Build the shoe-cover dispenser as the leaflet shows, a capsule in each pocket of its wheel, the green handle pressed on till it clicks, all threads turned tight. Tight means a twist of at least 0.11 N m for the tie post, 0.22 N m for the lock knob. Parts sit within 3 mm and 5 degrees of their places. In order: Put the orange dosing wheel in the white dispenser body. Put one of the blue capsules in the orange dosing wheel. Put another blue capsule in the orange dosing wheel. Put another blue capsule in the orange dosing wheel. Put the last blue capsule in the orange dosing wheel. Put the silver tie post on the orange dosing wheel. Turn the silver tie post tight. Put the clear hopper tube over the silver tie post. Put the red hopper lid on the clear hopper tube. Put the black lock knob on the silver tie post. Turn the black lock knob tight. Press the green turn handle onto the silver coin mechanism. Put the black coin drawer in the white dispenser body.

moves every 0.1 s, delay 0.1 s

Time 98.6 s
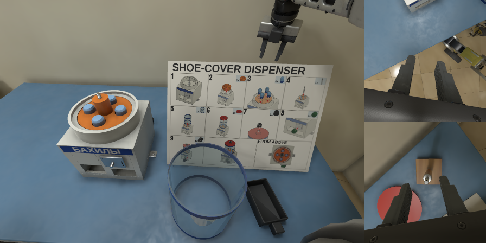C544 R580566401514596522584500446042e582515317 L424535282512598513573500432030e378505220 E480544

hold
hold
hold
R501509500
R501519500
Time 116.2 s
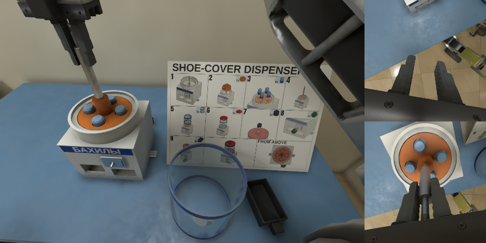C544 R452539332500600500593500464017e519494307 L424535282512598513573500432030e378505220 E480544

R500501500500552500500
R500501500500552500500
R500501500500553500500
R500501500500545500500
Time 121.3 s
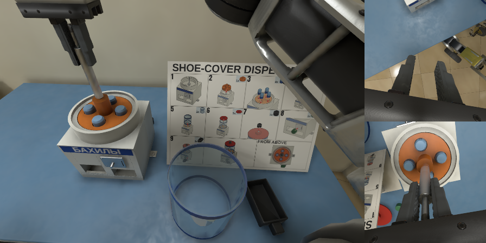C544 R452539331500600500401500514017e519503311 L424535282512598513573500432030e378505220 E480544

R500500500500553500500
R501500500500552500500
R501500500500552500500
R500500500500553500500
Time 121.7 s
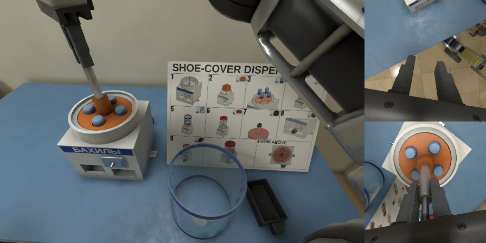C544 R452539331500600500446500584017e519501311 L424535282512598513573500432030e378505220 E480544

R500500500500553500500
R500500500500552500500e500494496
R500500500500552500500
R500500500500553500500
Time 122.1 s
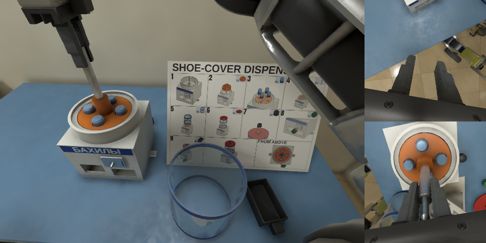C544 R452538332500600500511500599017e519499310 L424535282512598513573500432030e378505220 E480544

R501500500500553500500
R500500500500553500500
R500500500500553500500
R500500500500552500500
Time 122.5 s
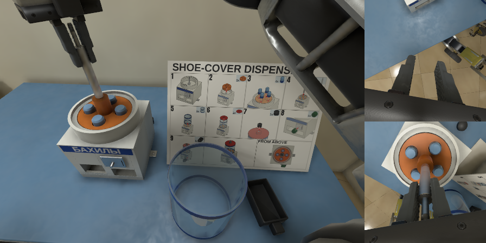C544 R452538332500600500583500556017e519497309 L424534282512598513573500432030e378505220 E480544

R500500500500552500500
R500500500500553500500
R500500500500553500500e501492495
R500500500500552500500
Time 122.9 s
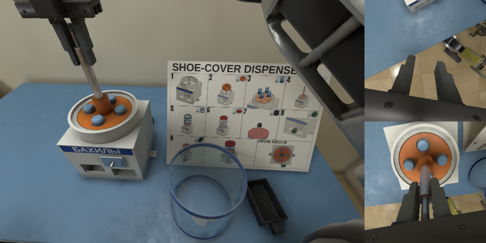C544 R452538332500600500600500492017e519496308 L424535282512598513573500432030e378505220 E480544

R500500500500552500500
R500500500500553500500
R500500500500553500500
R500500500500552500500
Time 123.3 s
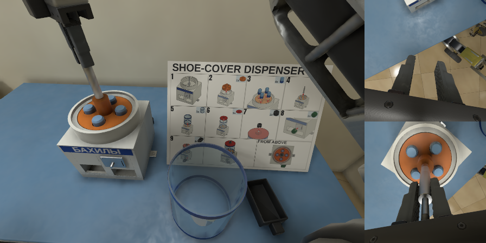C544 R452539332500600500566500425017e519493306 L424535282512598513573500432030e378505220 E480544

R500500500500551500500
R500500500500535500500
R500500500500515500500
hold
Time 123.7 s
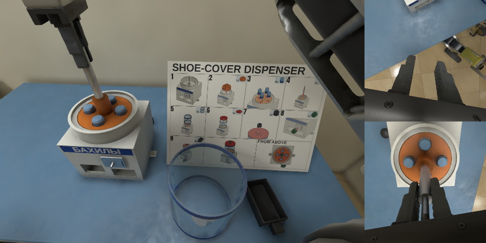C544 R452539331500600500512500401017e518492305 L424535282512598513573500432030e378505220 E480544

hold
R500500500500500500511
hold
R500500500500499500500
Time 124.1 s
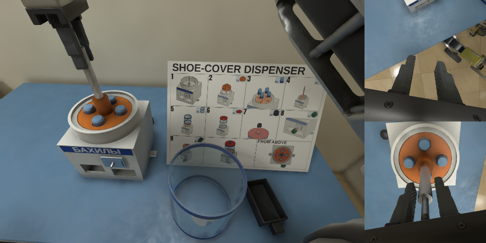C544 R452539331500600500511500401028e518492304 L424535282512598513573500432030e378505220 E480544

R500500500500482500500
R500500500500461500500
R500500500500450500500
R500500500500447500500
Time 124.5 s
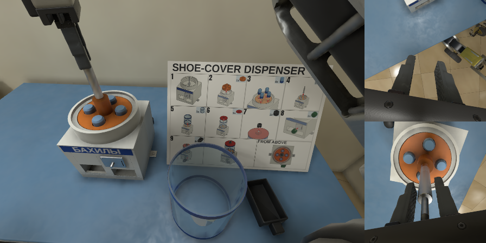C544 R452539331500600500546500411028e518492305 L424535282512598513573500432030e378505220 E480544

R501501500500446500500
R500501500500446500500
R500500500500447500500
R500500500500447500500
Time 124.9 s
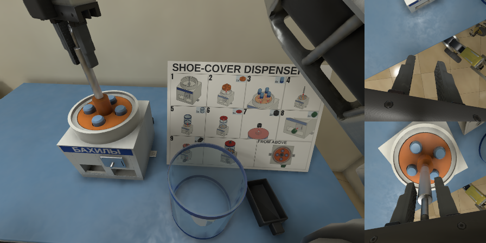C544 R452539331500600500595500470028e519495307 L424535282512598513573500432030e378505220 E480544

R500500500500446500500
R500500500500446500500e500502501
R500500500500447500500
R500499500500447500500
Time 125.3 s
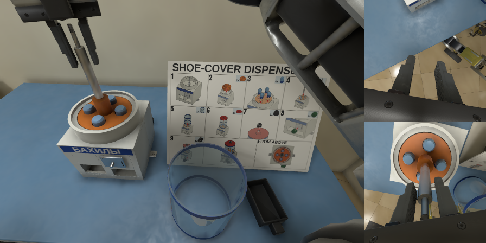C544 R452539331500600500589500546028e519497308 L424535282512598513573500432030e378505220 E480544

R500500500500446500500
R500500500500446501500
R500500500500447500500
R500500500500447500500
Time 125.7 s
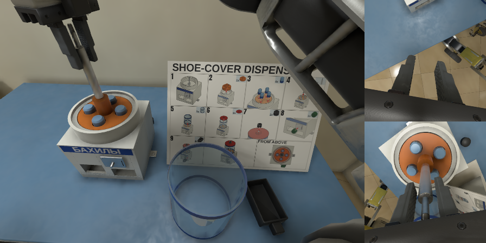C544 R452539332500600500521500598028e519499310 L424535282512598513573500432030e378505220 E480544

R500500500500446500500
R500500500500446500500
R500501500500446500500
R500500500500447500500
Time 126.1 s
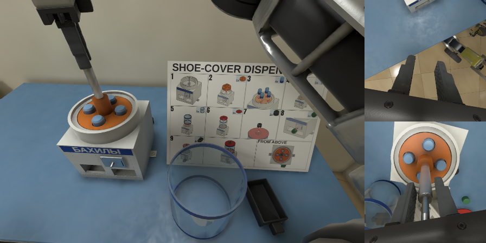C544 R452539331500600500454500589028e519501311 L424535282512598513573500432030e378505220 E480544

R500500500500447500500
R500500500500446500500
R500500500500446500500
R500500500500448500500
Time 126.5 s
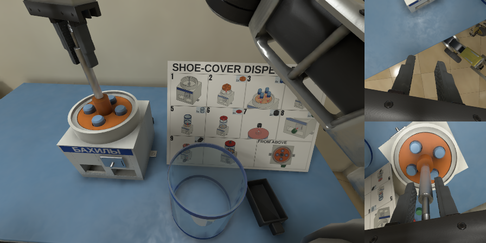C544 R452539331500600500405500530028e519503311 L424535282512598513573500432030e378505220 E480544

R500500500500464500500
hold
R500500500500497500500
R500500500500500500472
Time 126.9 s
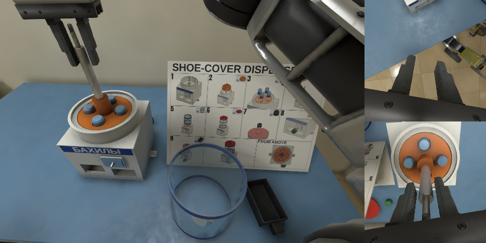C544 R452539331500600500401500489028e519504312 L424535282512598513573500432030e378505220 E480544

hold
hold
hold
R500500500500502500500
R500500500500518500500
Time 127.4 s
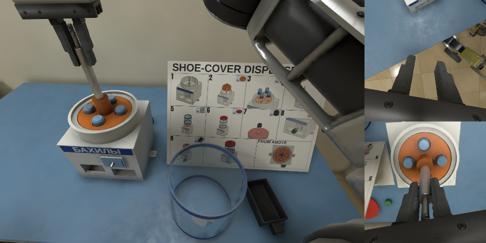C544 R452539331500600500401500489017e519504312 L424535282512598513573500432030e378505220 E480544

R500500500500538500500
R500500500500550500500e501495498
R501500500500553500500
R501500500500554500500
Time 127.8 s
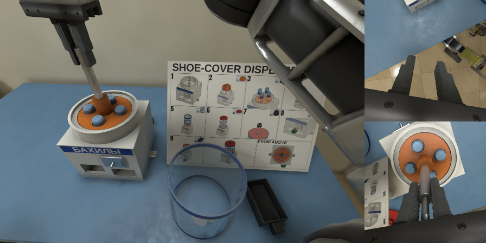C544 R452539332500600500410500543017e519502311 L424535282512598513573500432030e378505220 E480544

R500500500500554500500
R500501500500554500500
R500501500500553500500
R500501500500553500500e500493497
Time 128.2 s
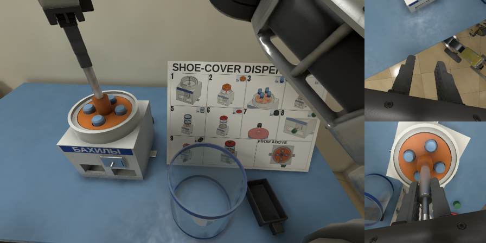C544 R452539332500600500467500594017e519501311 L424535282512598513573500432030e378505220 E480544

R500501500499554500500
R500501500500554500500
R500501500500553500500
R500501500500553500500
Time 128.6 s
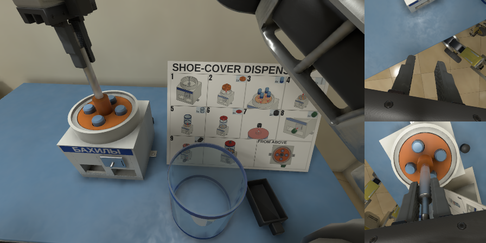C544 R452539332500600500543500590017e519498309 L424535282512598513573500432030e378505220 E480544

R500501500500554500500
R500501500500554500500
R500501500500554500500
R500501500500553500500
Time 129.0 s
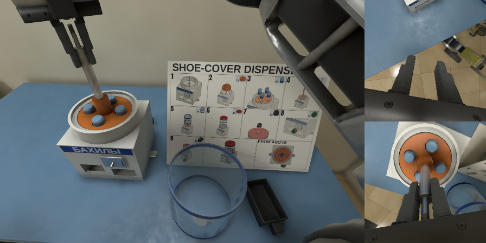C544 R452539332500600500591500542017e519497309 L424535282512598513573500432030e378505220 E480544

R500501500500553500500
R500501500500554500500
R500501500500554500500
R500501500500553500500e500492494
